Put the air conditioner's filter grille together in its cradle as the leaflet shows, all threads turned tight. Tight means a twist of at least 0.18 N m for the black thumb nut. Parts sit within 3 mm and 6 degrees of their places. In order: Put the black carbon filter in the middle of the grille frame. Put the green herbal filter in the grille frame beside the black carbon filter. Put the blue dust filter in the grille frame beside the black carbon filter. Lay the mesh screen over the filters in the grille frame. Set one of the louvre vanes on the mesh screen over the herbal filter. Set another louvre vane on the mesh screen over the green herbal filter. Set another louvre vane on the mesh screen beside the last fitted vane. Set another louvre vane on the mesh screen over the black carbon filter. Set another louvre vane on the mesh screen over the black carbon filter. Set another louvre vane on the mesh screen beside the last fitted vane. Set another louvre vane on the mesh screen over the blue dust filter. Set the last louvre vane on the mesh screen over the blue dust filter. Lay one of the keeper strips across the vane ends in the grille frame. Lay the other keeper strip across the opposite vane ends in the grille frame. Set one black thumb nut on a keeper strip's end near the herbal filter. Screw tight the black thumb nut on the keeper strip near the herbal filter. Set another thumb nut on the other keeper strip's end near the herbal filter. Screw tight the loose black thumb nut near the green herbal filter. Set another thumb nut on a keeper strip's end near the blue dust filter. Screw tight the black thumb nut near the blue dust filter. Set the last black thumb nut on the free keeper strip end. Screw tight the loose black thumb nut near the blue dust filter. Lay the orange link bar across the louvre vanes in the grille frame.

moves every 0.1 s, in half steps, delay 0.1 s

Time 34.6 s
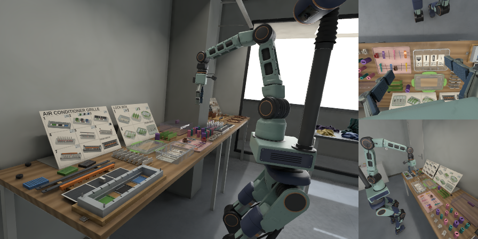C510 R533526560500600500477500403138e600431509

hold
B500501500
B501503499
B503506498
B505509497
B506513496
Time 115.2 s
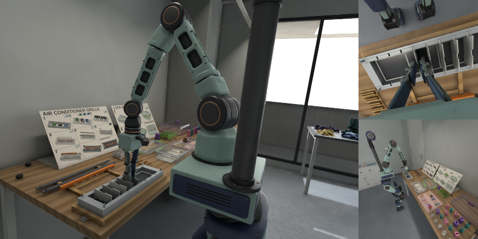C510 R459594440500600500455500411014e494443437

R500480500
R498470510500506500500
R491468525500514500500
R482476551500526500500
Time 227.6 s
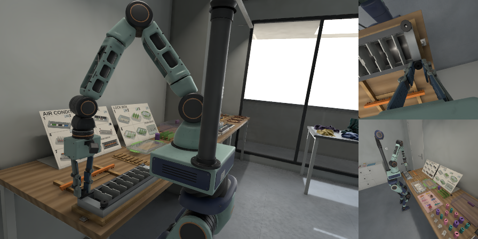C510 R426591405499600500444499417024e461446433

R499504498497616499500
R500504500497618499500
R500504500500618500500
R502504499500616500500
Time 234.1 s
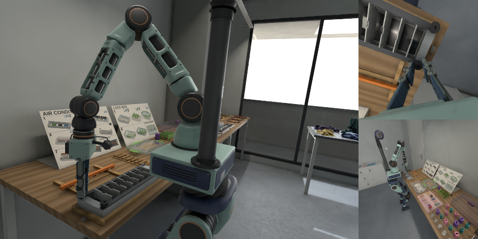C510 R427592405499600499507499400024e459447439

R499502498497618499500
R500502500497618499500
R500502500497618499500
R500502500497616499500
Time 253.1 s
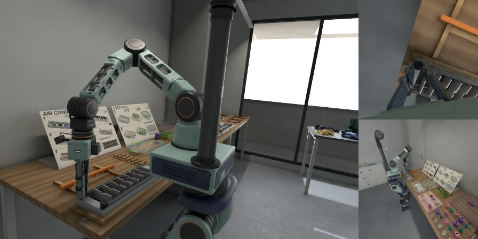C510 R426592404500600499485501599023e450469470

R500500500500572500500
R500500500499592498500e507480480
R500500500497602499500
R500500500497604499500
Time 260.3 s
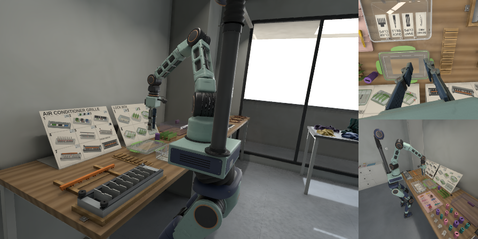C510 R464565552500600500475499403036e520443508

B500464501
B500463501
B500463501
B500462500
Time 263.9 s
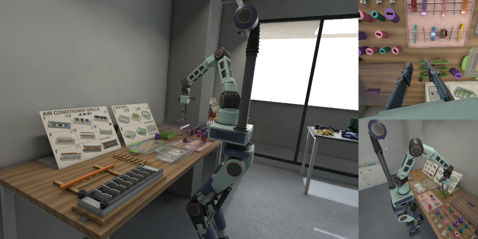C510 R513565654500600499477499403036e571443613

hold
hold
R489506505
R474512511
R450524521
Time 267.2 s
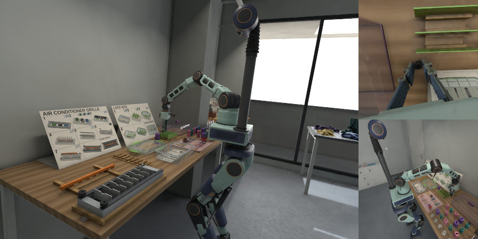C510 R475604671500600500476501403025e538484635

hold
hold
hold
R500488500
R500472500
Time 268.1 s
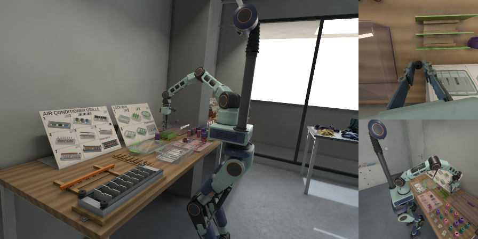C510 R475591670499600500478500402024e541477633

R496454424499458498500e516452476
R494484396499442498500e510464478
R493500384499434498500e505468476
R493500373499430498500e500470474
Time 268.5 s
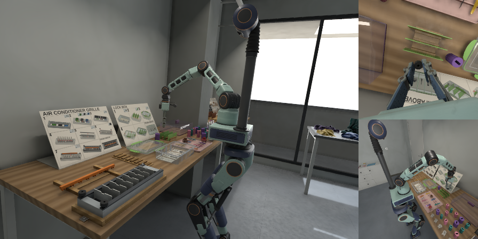C510 R474583652500600500513500401024e544466628

R493500373500430500500e496474476
R493500373498430501500
R495500374497430499500
R495500372499430498500
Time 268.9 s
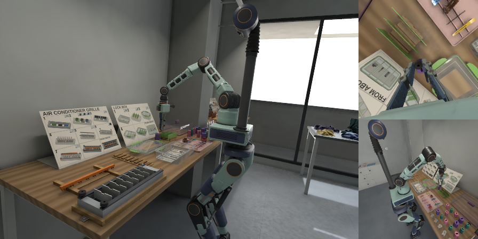C510 R472583624499600501562501422024e543460622

R493500373499430498500
R493500373498428501500e474500480
R494500375498428501500e473504481
R495500374500430500500e464508476
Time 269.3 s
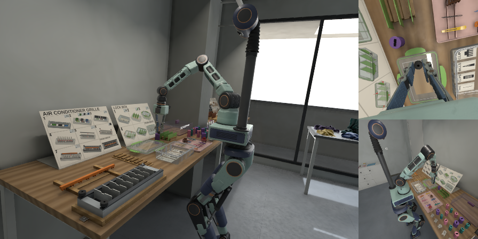C510 R471583597500600500594500466024e538458616

R495500372499430498500
R495500372499430498500
R493500373498430501500
R495500372498430501500
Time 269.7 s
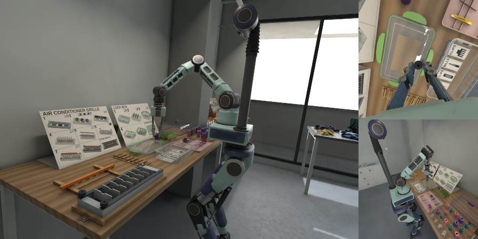C510 R469582569500600500598500519024e529460609

R494500375498432501500e447530461
R494500375498430501500e445534456
R494500375498430501500e445534447
R496500370498428501500e444538439
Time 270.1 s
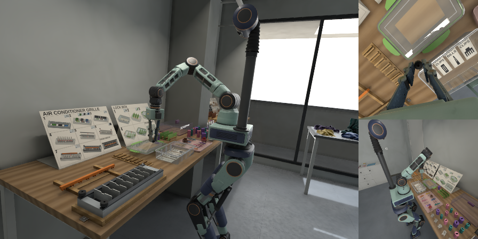C510 R467582541500600500574500567024e517466600

R495500374501430502500e446540433
R494500375501430502500
R493500373498430501500
R495500372498430501500
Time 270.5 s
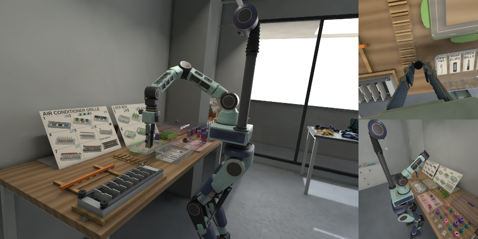C510 R465583513500600500529499596024e505474585

R494500377499430503500
R496502385499434503500e474546416
R495508400498440501500e480548426
R495518426498448501500e488538440
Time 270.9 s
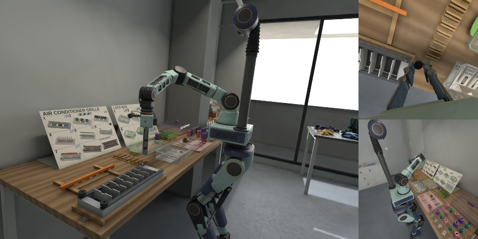C510 R464583487501600500478500598024e497484566

R498524458499462503500e493530466
R499524483499476503500
R499516498498488501500
hold
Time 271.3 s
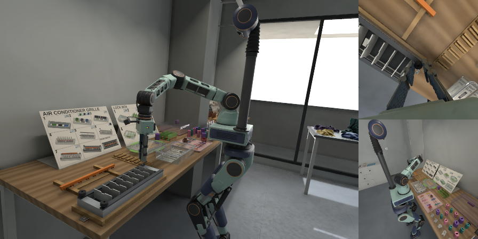C510 R463588479500600500454500589024e495492557

hold
hold
R500502500
R503506497
R505508496
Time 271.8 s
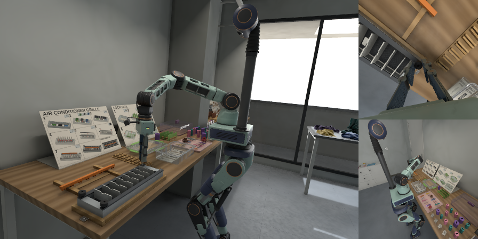C510 R463588479500600500454500589024e495492557

R506508498
R502510499
R502512499
R500516500
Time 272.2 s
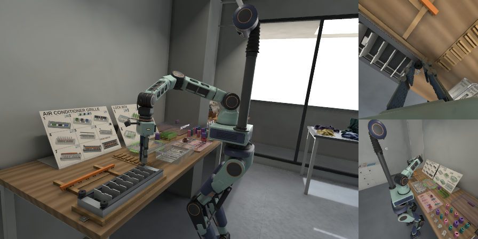C510 R464589479500600500454500589024e495493557

R500500500
hold
hold
hold
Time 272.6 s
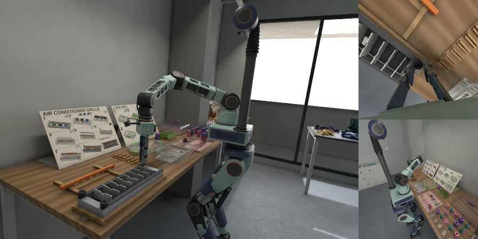C510 R464589479500600500454500589024e495492557

R500502500
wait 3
R502506499
R502510499
R500514500
R499502498500500500500
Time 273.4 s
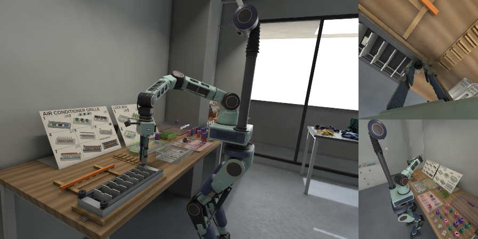C510 R464589479500600500454500589024e495492557

hold
R500502500
hold
hold
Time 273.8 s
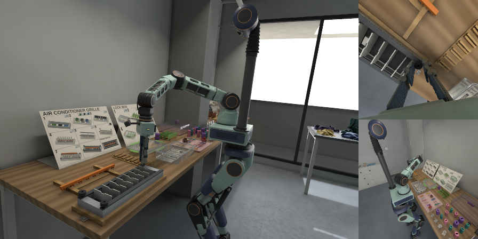C510 R464589478499600500454500589024e495492557

hold
R500500500
R500498500502498499500
R498494501
R498494501500500500500
hold
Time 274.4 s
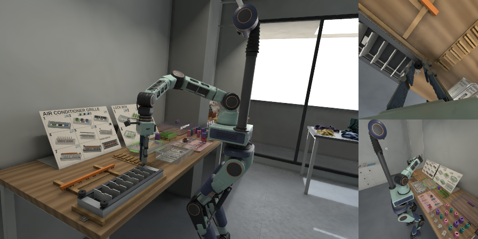C510 R464589479500600500453500588024e495492556

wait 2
R499502498
R499504498
R500508500
R498510501
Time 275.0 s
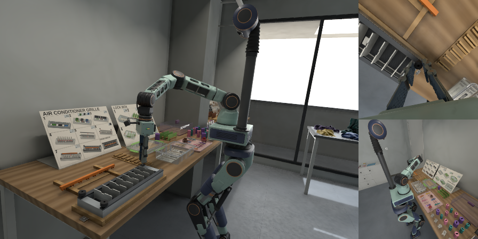C510 R464589478500600500453500588024e495492556

R500510500
R500510500
hold
hold
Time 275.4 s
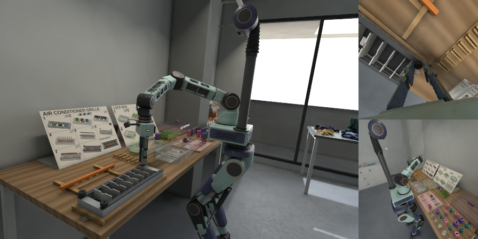C510 R464591479500600500453500588024e495493556

R502504499500524500500
R502504499500552500500
R502504499499582498500e504490494
R501504497499606498500
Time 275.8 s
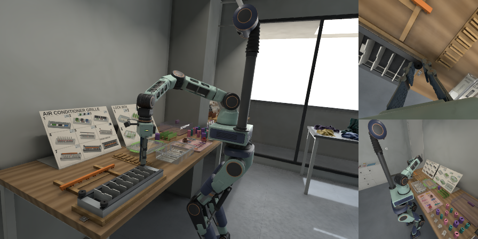C510 R464591479500600500470499595024e495491555

R501504497497616499500
R501504497498618501500e508480492
R501504497500616500500
R501504497497616499500
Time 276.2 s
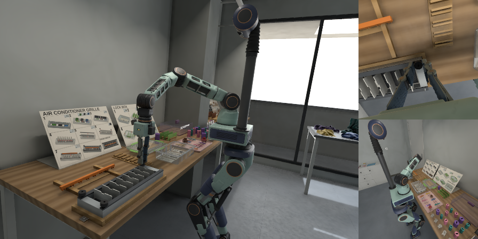C510 R464591479500600500551500586024e497487553

R500506496497616499500
R500506496500618500500
R500506496500620500500e513480479
R500506496498620501500
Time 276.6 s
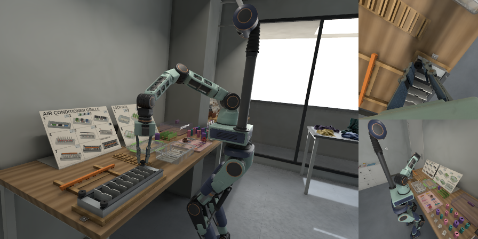C510 R464591479500600500599500517024e499482549

R500506494498618501500
R500506494497616499500
R498506494497618499500e514482477
R498506494498616501500
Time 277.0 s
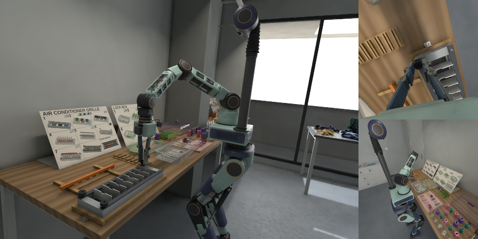C510 R464591479500600500575500434024e503477544

R498506494498616501500
R498506496498618501500e516486476
R498506496498618501500
R498506496497618499500
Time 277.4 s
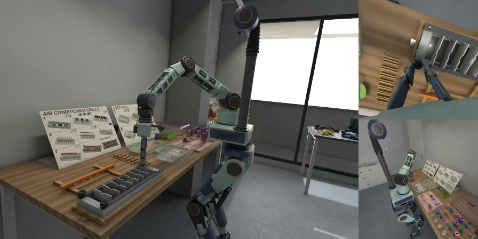C510 R464591479500600501498501400024e506473539

R498506496498618501500
R498506496500618500500
R498506496500618500500
R499506498500616500500e519492473
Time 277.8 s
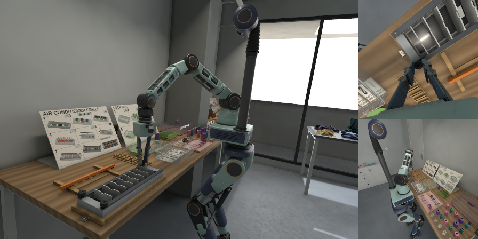C510 R464591479500600500421500439024e511470532

R499506498500616500500
R499506498500614500500
R501506497500592500500
R501506497500568500512
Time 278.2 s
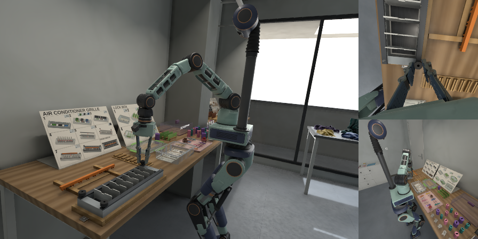C510 R464591479500600500402500520024e515468526

R501506497500538500500
hold
hold
hold
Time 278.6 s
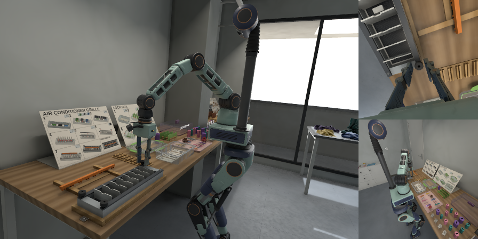C510 R464592478500600500413500550036e517468523

hold
hold
R500500500500476500500
R500500500500448500500
R500500500500420500500
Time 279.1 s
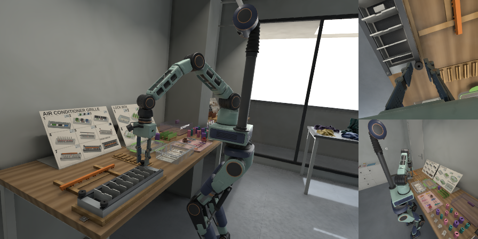C510 R464591478500600500410500543036e517468524

R500500500500396500500
R499500503500386500500
R500500500500384500500
R500500500500382500500
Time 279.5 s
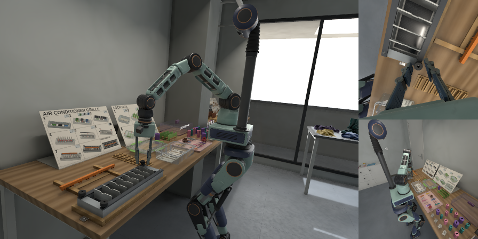C510 R464591479500600500404500473036e513469528

R500500500500384500500e477512533
R500500500500384500500
R500500500500384500500
R500500500500386500500
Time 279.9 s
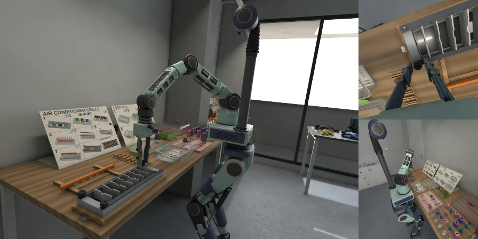C510 R464591479500600500460500408036e509471535

R500500500500384500500e478518531
R498500501501384502500
R498500501501386502500
R500500500500386500500
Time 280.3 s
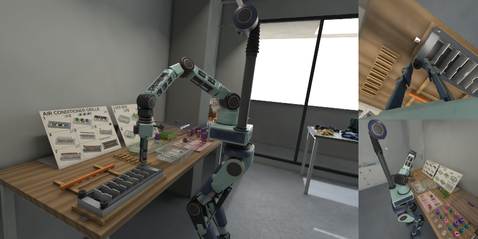C510 R464591479499600500545500411036e505475541

R500500500502384499500e481526527
R500502500502384499500
R500502500500384500500
R500500500500384500500
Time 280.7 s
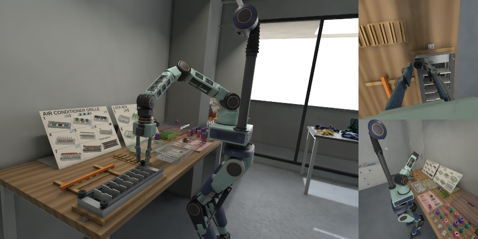C510 R464591479500600500597500477036e501480547

R501500502501386502500e485524521
R500500500501384502500
R500500500500384500500
R499500498500382500500
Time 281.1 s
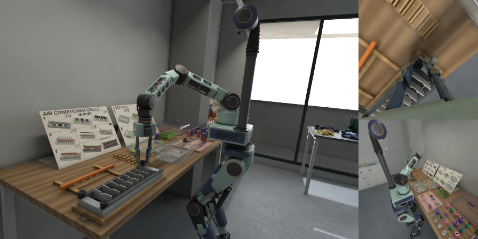C510 R464591479500600500580500560036e498485551

R500500500500384500500e489526515
R500500500501384502500
R498500501501388502500
R500502500500408500500e491522510
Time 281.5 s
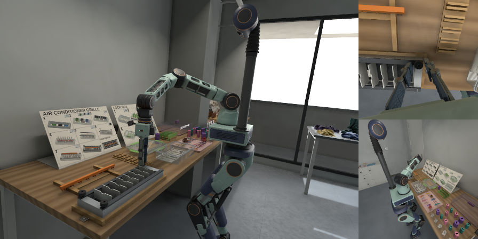C510 R464591479500600500504500600036e496490554

R500502500500434500464
R501500502500466500500
hold
hold
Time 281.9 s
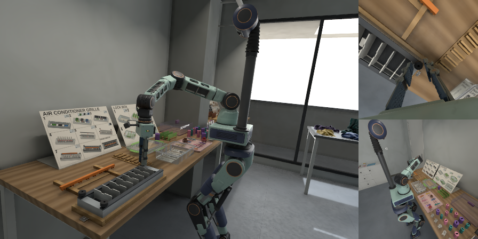C510 R464591479500600500454500589030e495493556

R499500498500500500500
hold
hold
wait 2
R499500498500524500500
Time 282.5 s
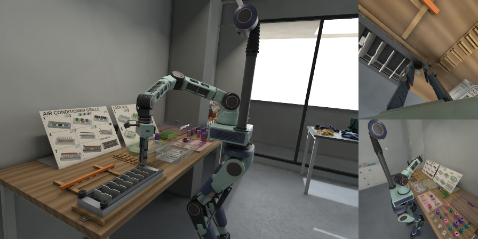C510 R464591479500600500453500588023e495493556

R499500498500554500500
R499500498500582500500e505488491
R499500498500606500500
R501500497500616500500
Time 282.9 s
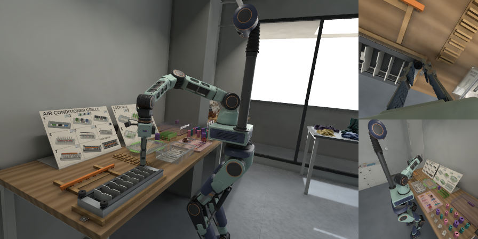C510 R464591479500600500488500599023e495491555

R501500497500618500500e509478485
R501500497498616501500
R501500497497618499500
R500500496499616498500
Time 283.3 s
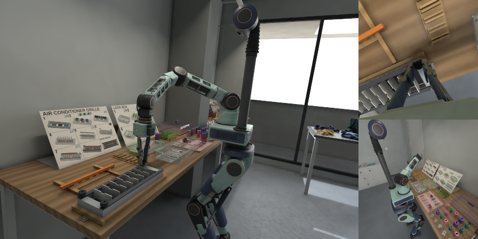C510 R464591479500600500568500573023e497486552

R500500496500618500500e512480482
R500500496498618501500
R498500496497618499500
R498500496498616501500
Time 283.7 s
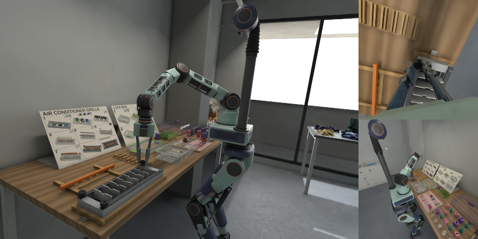C510 R464591479500600500600500494023e500481548

R500502496498616501500
R500502496498618501500
R498502496498618501500e517482478
R498502496498618501500
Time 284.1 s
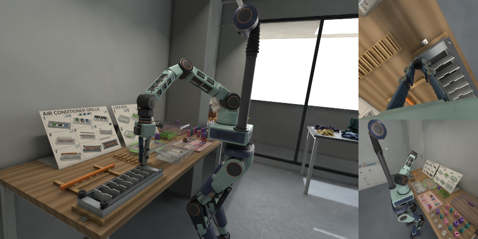C510 R464591479500600501559501419023e504476542

R498502496498616501500
R498502496498616501500
R498502496498616501500
R498502496498618501500e519486477
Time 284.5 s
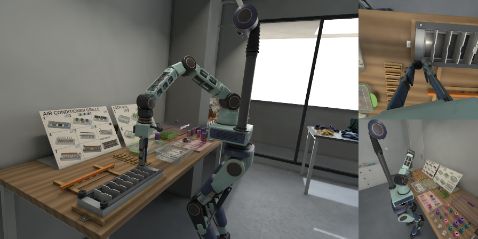C510 R464591479500600501475501403023e508472536

R500502496498616501500
R501502497498618501500
R501502497499618503500
R501502497499618503500
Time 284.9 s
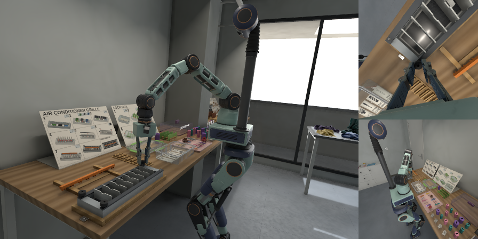C510 R464591479501600501410501457023e512470530

R501502497498614501500
R501502497498592501500e515496479
R501502497501568502513
R501502497500536500500
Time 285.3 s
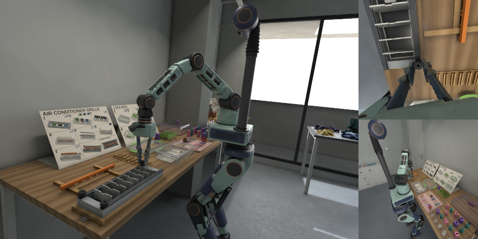C510 R464591479500600500407500536023e516468524

R501502497
hold
hold
hold
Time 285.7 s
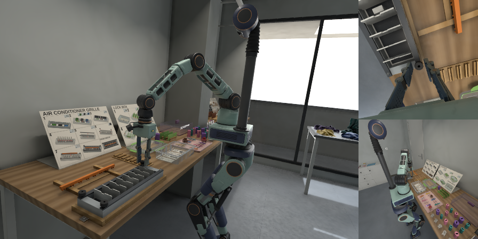C510 R464592479500600500413500550036e517468523

R500500500500476500500
R500500500501448502500
R500500500501418502500
R500500500500396500500e476506532
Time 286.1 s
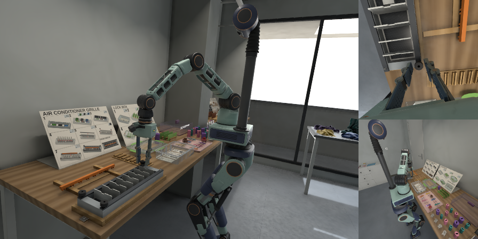C510 R464592479499600500403499525036e517468524

R498500501500386500500
R498500501500384500500
R500500500500384500500
R500500500500384500500
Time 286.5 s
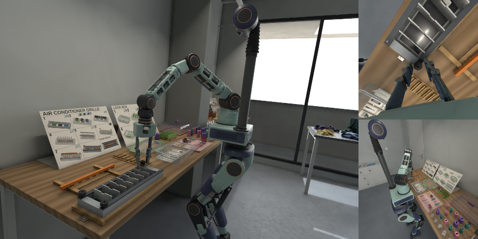C510 R464592478500600500417500444036e512469530

R501500502500384500500e477516533
R500500500500386500500
R500500500500384500500
R500500500501384502500
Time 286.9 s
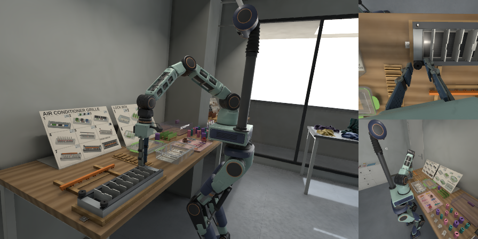C510 R464592479500600500491500400036e507472537

R500500500501382502500e477520529
R500500500502382499500
R498500501502386499500
R500500500500386500500
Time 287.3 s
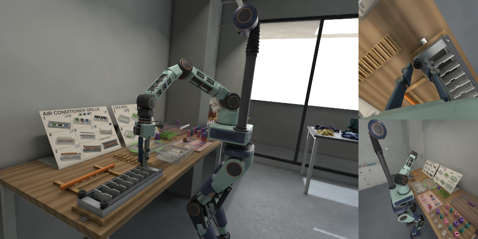C510 R464592479500600500572500430036e503476543

R500500500500384500500e483524527
R500502500501382502500
R500502500501384502500
R502500499500384500500
